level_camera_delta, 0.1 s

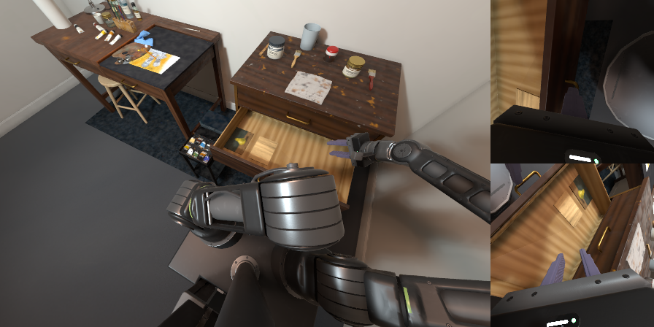R 365 581 374, -31 76 57, -36 -64 67, 35. L 156 771 264, 21 91 35, -47 41 -78, 0. Camera 1418, 0 89 46, 100 0 0

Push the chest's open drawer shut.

R500500500 L502500504500500500501
